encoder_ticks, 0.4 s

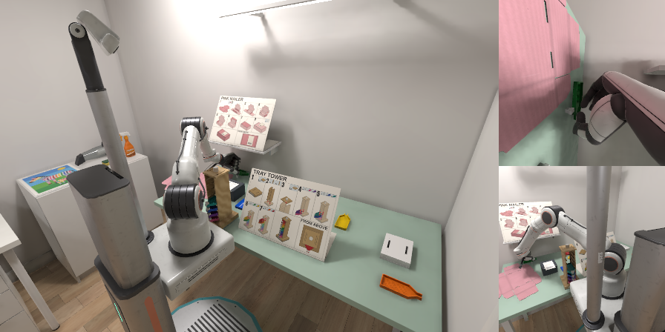R joints -43 55 80 -104 40 50, 738 405 834, 51 -52 -68, 71 71 -1, 3, tips 25 49 155, 25 84 156, 9 62 105, -14 57 94, -30 56 84. Torso joints 527. Base. Camera -292 -650 1561, 66 62 -42, 66 -75 -5
1556,2670,2953,867,2504,2613,3,25,49,155,25,84,156,9,62,105,-14,57,94,-30,56,84,527,0,0,2048

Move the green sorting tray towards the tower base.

1569,2693,2925,849,2490,2630,3,25,50,154,26,84,156,9,62,105,-14,57,94,-30,55,84,527,0,0,2048
